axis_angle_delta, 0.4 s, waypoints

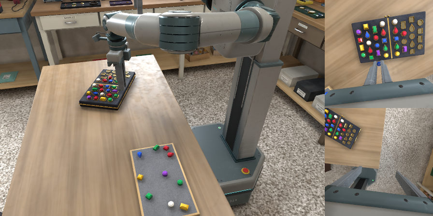R 460 -249 258, 0 0 -100, 0 -100 0, 128. L 592 157 72, -1 1 -100, -38 -93 0, 14. Base. Camera 616 1064 629, -17 -78 -60, -98 21 0

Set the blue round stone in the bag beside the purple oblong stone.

right position: 0.0 0.0 0.0; rotation: 0.58 -0.80 0.18 0.1
left position: 1.8 -11.9 -0.4; rotation: -0.67 -0.55 -0.51 0.8; gripper: 0.0
base: 0.0 0.0 0.0
